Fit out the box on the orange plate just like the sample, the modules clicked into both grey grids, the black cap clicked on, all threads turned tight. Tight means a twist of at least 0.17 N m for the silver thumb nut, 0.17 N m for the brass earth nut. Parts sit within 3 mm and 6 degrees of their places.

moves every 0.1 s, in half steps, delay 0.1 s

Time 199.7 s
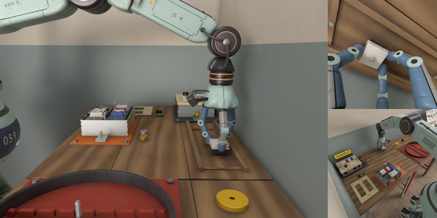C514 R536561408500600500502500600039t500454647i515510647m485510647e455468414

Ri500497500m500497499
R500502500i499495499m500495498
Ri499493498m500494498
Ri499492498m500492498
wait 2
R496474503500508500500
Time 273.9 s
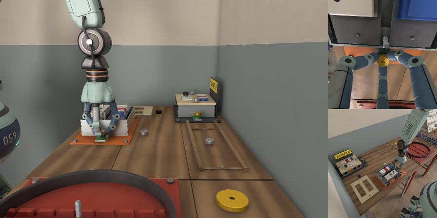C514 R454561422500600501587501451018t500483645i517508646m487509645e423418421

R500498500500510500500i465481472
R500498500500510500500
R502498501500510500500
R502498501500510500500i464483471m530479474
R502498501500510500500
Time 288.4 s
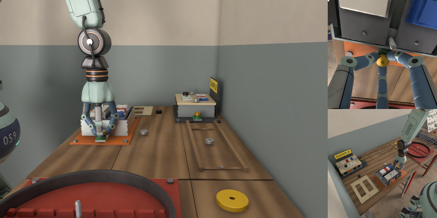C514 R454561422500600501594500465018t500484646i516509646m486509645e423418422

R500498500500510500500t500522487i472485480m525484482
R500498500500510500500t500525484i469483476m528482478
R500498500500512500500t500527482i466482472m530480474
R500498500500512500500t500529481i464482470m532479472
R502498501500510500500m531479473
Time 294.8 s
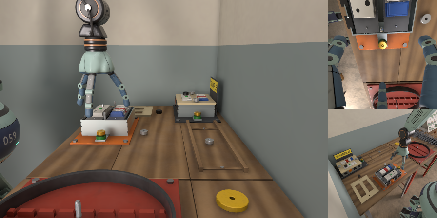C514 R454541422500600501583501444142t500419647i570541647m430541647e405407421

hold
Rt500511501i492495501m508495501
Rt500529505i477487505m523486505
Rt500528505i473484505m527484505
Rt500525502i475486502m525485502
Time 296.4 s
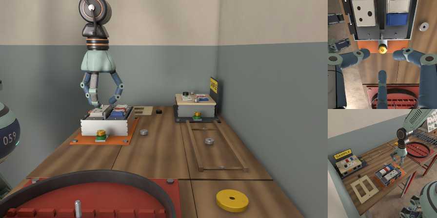C514 R455540431498600501586502449047t500466638i526515634m473515635e406407425

R508502608504480505500t500505498i497498497m504498497
R509502611504480505500t500510498i484491490m517490490
R508502612503480506500t500498500i500500501m500500501
R509504611503480506500t500505496i494497498m506497498
R509508611503482506500t500496500i508505505m491505505
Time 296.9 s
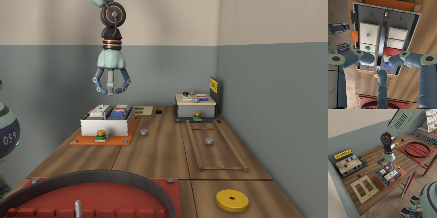C514 R457541461492600502593508465031t500473633i519511630m481511630e412412437

R509512611505482507500m494503502
R510516609503482506500
R510522609503480506500t500498500
R508530608503480506500
R508538601503482506500
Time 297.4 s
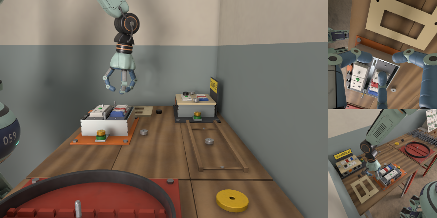C514 R459545490485599502597515483042t500471633i525515633m475514632e420424454

R508552587502482505500
R506564570502484505500
R503568543503488504500
R501560519503490502500
R502536505
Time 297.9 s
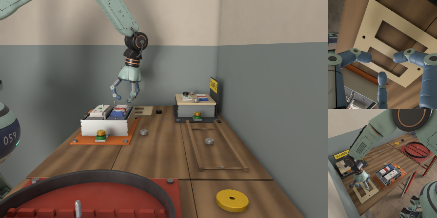C514 R460560509480598500598520497043t500471632i525515633m475514632e427440467

R500512500
hold
hold
R499508502
R498516503
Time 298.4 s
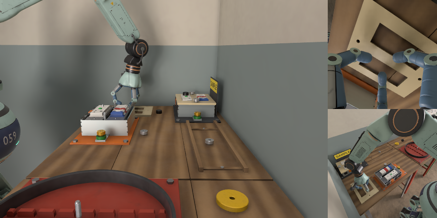C514 R460563509480598500598520499043t500471632i525515633m475514632e428441467

R496520503
R497520501
R500520500
R503518499
hold
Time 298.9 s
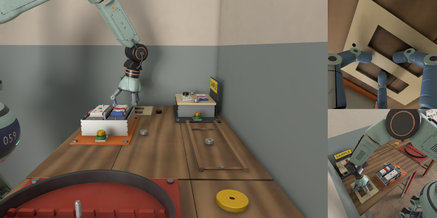C514 R460569510480598500598520499042t500471632i525514632m475514632e429444469

R498506499m500501501
hold
Rm500502501
Rt500507500i495499501m505499501
Rt500513500i490495501m510495501
Ri490495501m510495501
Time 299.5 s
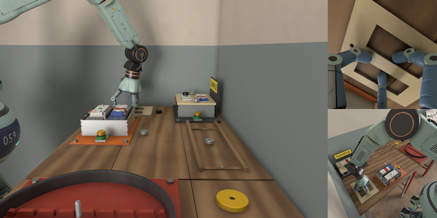C514 R460569510481598501598519499037t500474632i523513632m477513632e429444469

Rt500508501i490494500m510494500
Rt500506502i501501500m499501500
Rt500494501i497499498m503499498
Rt500495500i494498496m506498496
Ri493497496m507497496
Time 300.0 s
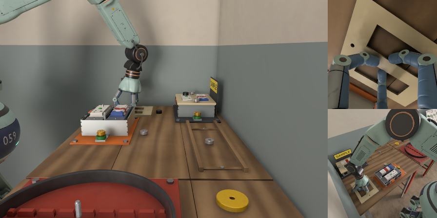C514 R460569510480598501598520499023t500483631i519510633m481510633e429444469

hold
hold
R500484500t500499501
R500460500500496500500
R498436495500476500500
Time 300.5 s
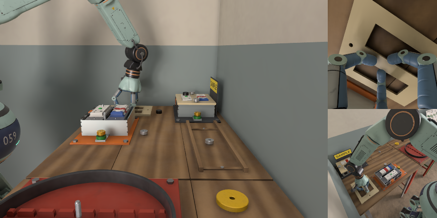C514 R460565510480598500598520500024t500480631i518508632m482508632e428442468

R497422485500456500500
R497420469500446500500
R496428450498442499500t500499500i495499498m505499498
R496442434498442499500
R493458423500442500500
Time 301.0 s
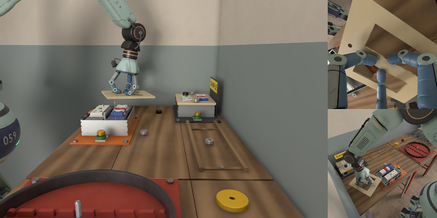C514 R459546499484598491587519546024t500480631i518508632m482508632e421428460

R493474415500442500500
R493486411500442500500
R492494408499442502500
R491498410500444500500
R491500410500442500500
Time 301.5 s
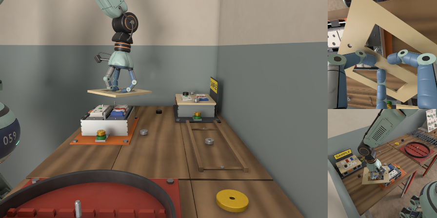C514 R457543475490598485551518584024t500479631i518508632m482508632e415418448

R491502410498442499500
R492504413498446499500
R493508423500450500500
R495520444500462500500
R497526469500478500500
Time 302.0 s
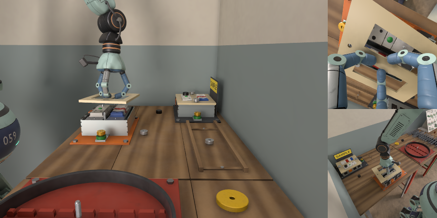C514 R455545453499599483507517598024t500479631i518508632m482508632e412413439

R498520487499490502500
hold
R500500500498500499500
hold
hold
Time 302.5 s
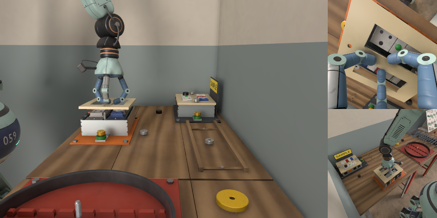C514 R455548452499598482502518598024t500479631i518508632m482508632e413414440

R497504496507500499500
R497508494515500497500
R498506495
hold
R499500502502500501500
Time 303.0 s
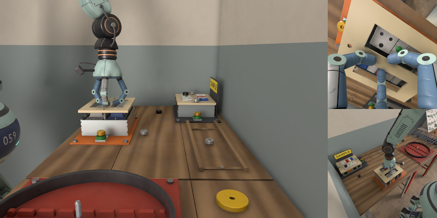C514 R455549451501599489502511599024t500479631i518508632m482508632e413413437

hold
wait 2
R500500500
hold
R500504500
R500506500
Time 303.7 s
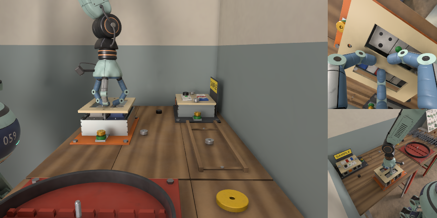C514 R455549451500599490502510599024t500479631i518508632m482508632e413413437

R500508500
R500508500
R500510500
R500508500
hold
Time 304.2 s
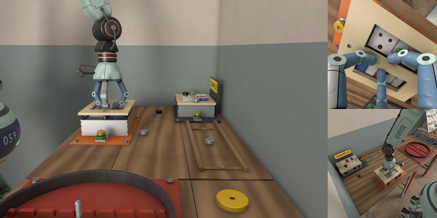C514 R455551451500599489502511599024t500479631i518508632m482508632e415414438

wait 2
Ri496500498m504500498
Rt500497501i500502499m500502499
Rt500493502i505505500m495505500
Ri506506500m494506500
Rt500495501i506505500m494505500
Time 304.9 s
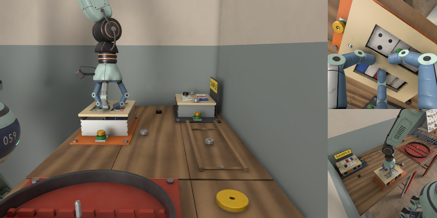C514 R455552451500599489502510599032t500475632i520511632m480511632e415414438

Ri503502500m497502500
hold
hold
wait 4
R500474500
R500448500
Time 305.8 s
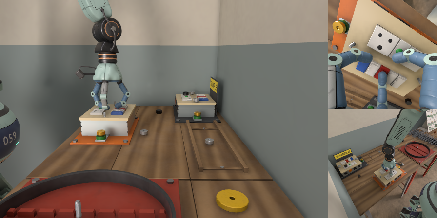C514 R455551451500599489502511599041t500471633i525514632m476514632e413413437

R500436500
R500442500
R500462500
hold
hold
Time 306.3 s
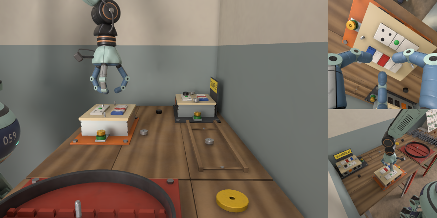C514 R455538451501599490502510599041t500471633i525514632m476514632e405408434

hold
Ri500500501m500500501
Rt500494506i505503506m494503506
Rt500479513i520511514m480511514
Rt500459514i531518514m469518514
Rt500457508i536521508m465521508
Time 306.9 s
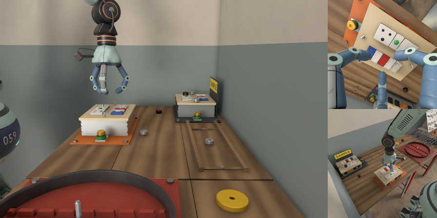C514 R455538451500599490502510599069t500457643i537521643m463521643e405408434

Rt500470501i528517501m472517501
Rt500485498
hold
hold
Rt500506500i495497499m505497499
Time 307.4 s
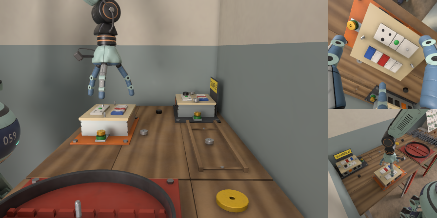C514 R455538451500599490502510599142t500418647i571541647m429541647e405408434

Rt500520503i487492503m513492503
Rt500539506i468481506m532481506
Rt500537503i469481503m531481503
Rt500529499i471483500m529483500
Rt500517496i481489496m519489496
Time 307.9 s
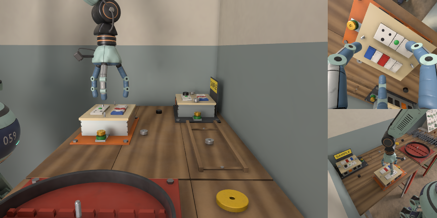C514 R455538451500599490502510599073t500458652i539523652m460523652e405408434

Rt500512495i487493495m513493495
hold
hold
Rm501499500
hold
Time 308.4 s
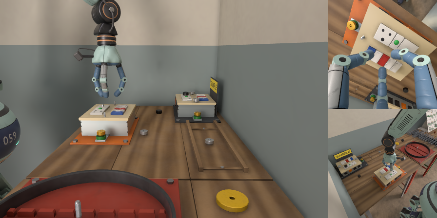C514 R455538451500599490502510599037t500474646i523514646m477513647e405408434

hold
R525498489500510500500t500503499i497498499m504498499
R550496476503520499500t500509497i489493496m512493495
R573504463505528498500t500504499i495497499m506497498
R588514458507534499500t500497501i502501501m497502501
R588530458507538499500t500495502
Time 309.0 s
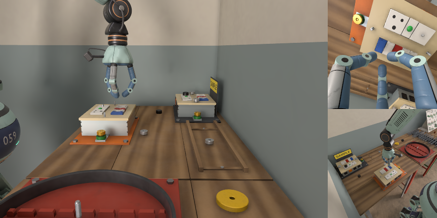C514 R469539444498600493522507597025t500478645i518510645m483510645e414412432

R582544461506538497500
R564560467506536497500
R545570477505532496500i501501501
R525570489505526496500
R509560496504518497500
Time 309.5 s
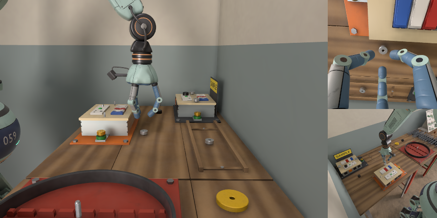C514 R484555437499600499551501586035t500475646i522513647m478513646e430425429

R501534498501510498500
hold
hold
R500500500
R502502501
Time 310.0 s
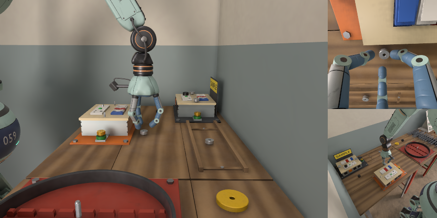C514 R484559436500600500555500584035t500475646i522513647m478513646e432428429

R500510504
R499518506
R500522504
R501522503
R500520500
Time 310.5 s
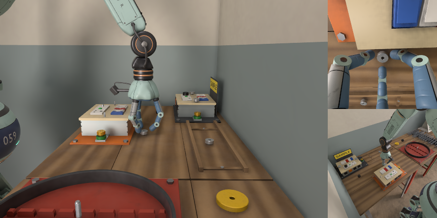C514 R485564437499600500555500584035t500475646i522513647m478513646e435430430

R500518500
R500510500
hold
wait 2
Rt500506500i495497500m504497500
Rt500512500i490494500m510494500
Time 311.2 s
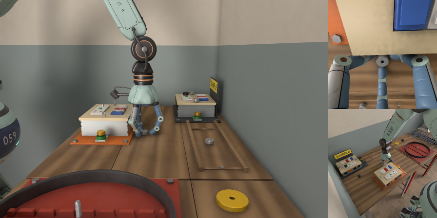C514 R485566438500600500555500584033t500476646i521512647m479512646e436432430

Ri490494500
Rt500503499i495497498m505498498
Rt500506495i489494493m510494493
Rt500512492i483490488m517490489
Rt500513493
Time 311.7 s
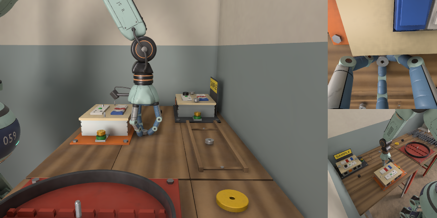C514 R485566437499600500555500584019t500483646i515509646m484508646e436432430

Ri485491491m517492491
hold
hold
R500476500501484498500
R499450502501468498500
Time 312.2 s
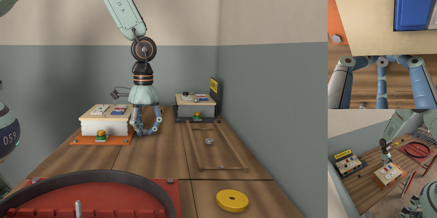C514 R485564438500600500551500586019t500483645i515509645m484508646e435431430

R495436504500450500500
R492436509499434502500
R488438516500426500500
R483442522500426500500
R474448529500426500500
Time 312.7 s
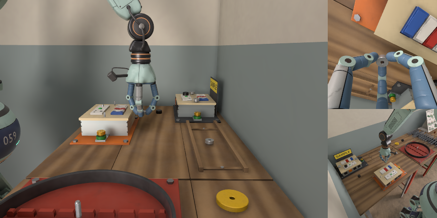C514 R482547441500600500494500600019t500483645i515508645m484509645e424420430

R470456536500428500500
R467466543499428502500
R464476548499426502500
R461486549502426501500
R458492550502428501500
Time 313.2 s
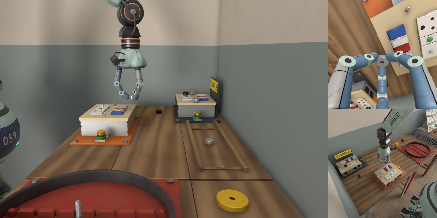C514 R472539453500600500432500573019t500483645i515508645m484509645e415414434

R457498552500428500500m516490491
R460500551500428500500
R460502551502426501500
R458504550502428501500
R460508551502428501500
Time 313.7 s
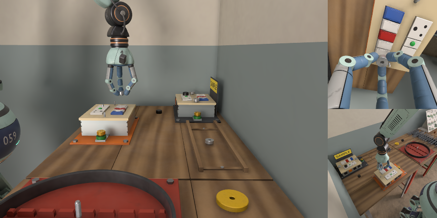C514 R461539466500600500401500513019t500483645i515508645m484508645e410412439

R462512547500432500500
R472524533500448500500
R486530517502468501500i486491492
R496522507501484503500
R499508502
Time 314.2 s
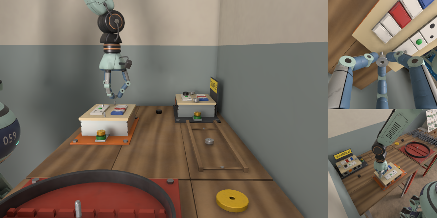C514 R455545474500600500404500472019t500483645i515508645m484508645e411414443

hold
hold
R500504500501500498500
R499508502
R499506502
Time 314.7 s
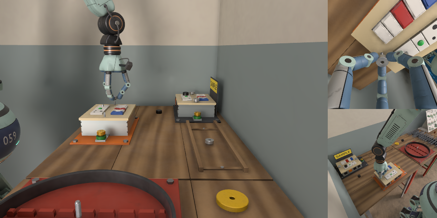C514 R455546474500600501404500472019t500483645i515508645m484508645e412414444

hold
hold
R500502500
R502504501
R503506499
R501506498
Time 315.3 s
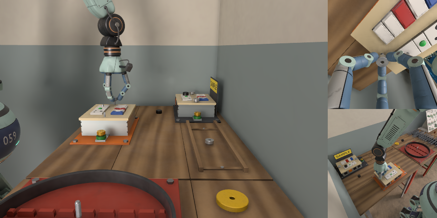C514 R455547474500600501404500472019t500483645i515508645m484508645e412415444

R500506500
R500506500
R500510500
R500512500i487490492m516490490
R500508500
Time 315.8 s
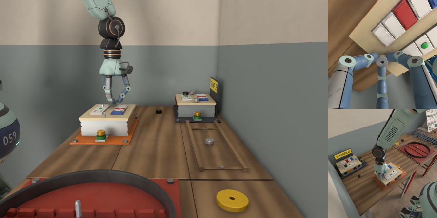C514 R455549474500600501404500472019t500483645i515508645m484508645e414416445

hold
hold
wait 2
R498500499499524502500t500518491i481488488m522487486
R498498499499550502500t500519490i479487487m523487485
R498498499500576500500
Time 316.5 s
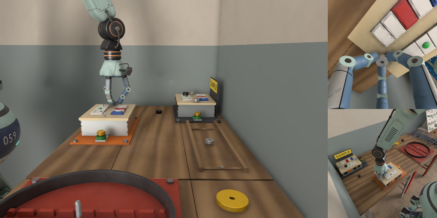C514 R455550475500600500401500484018t500483646i515507645m485508645e414416445

R498498499500600500500i479488487m522486485
R498498499500610500500
R498500499500612500500
R498500499500612500500
R500498500499610502500
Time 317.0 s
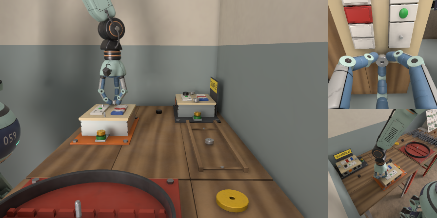C514 R455550475500600501429500571018t500483645i515507645m485508645e414416445

R500498500499612502500
R498500499500612500500
R498498499500612500500
R498498499500614500500
R498500499500612500500
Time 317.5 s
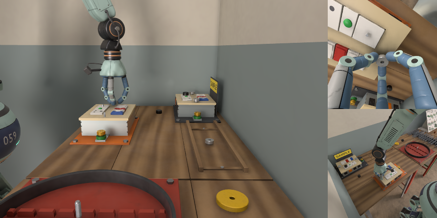C514 R455550475500600500526500597018t500483645i515508645m485508645e414416445

R498498499500612500500
R498498499500614500500
R498500499500612500500
R498500499500612500500
R498498499500612500500i478488486m522484484
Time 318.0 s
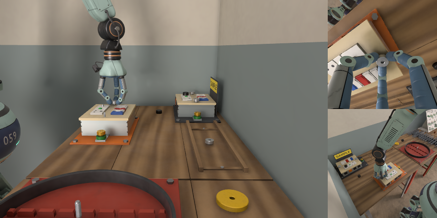C514 R455550475500600500597500526018t500483645i515508645m485509645e414416445

R498498499500612500500
R498500499500612500500
R499500497500612500500
R499498497500612500500
R498498499500612500500
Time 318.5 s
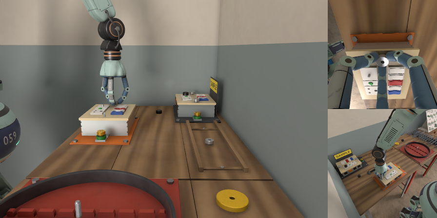C514 R455550475500600500571500430018t500483645i515508645m485508645e414416445

R498500499500614500500
R498500499500612500500
R498498499500612500500
R498498499500612500500
R498500499500606500500t500519489m521485485
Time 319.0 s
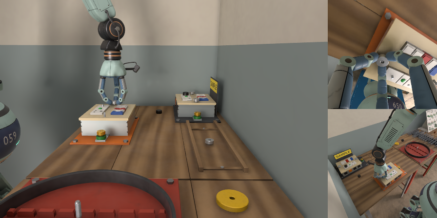C514 R455550475500600500475500403018t500483646i515508645m485508645e414416445

R498500499500568500500
hold
hold
hold
R498494499t500510495i488494494m511492493
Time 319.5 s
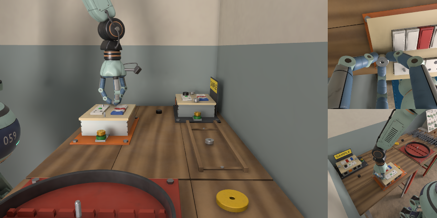C514 R455550475500600500439501421018t500483645i515508645m485507645e414416445

R498490499499496502500t500500501i499500500m501500500
R500490500500492500500t500498500i502501500m498501500
R500488500500486500500t500497500i503502500m497502500
R500492500500470500500t500498499
R500496500502450501500
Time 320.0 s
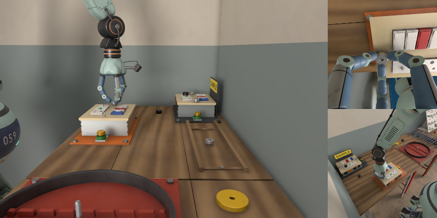C514 R455548474500600500449500414025t500479646i518509646m482509645e413415445

R500498500502424501500t500499500i502502500m498502500
R500500500500400500500t500498501m498502501
R500500500500390500500i502502501m498502501
R500500500500388500500
R500500500500388500500t500499500
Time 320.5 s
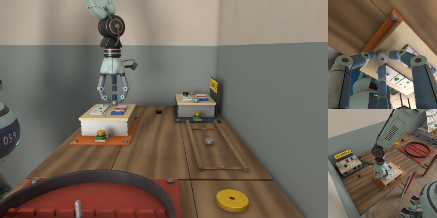C514 R455547474500600500535500406031t500477647i520512647m480511646e413415445

R500500500500388500500
R500500500500386500500
R500500500502388501500m500501500
R500500500502388501500
R500500500500388500500
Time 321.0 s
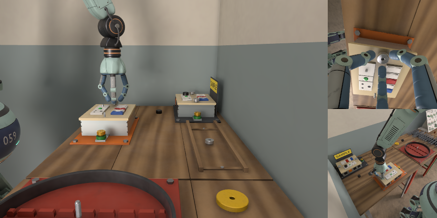C514 R455548474500600500599500483032t500476647i521512647m479512646e413415445

R500500500500386500500
R500500500500388500500
R500500500500388500500
R500500500500388500500
R500500500500386500500
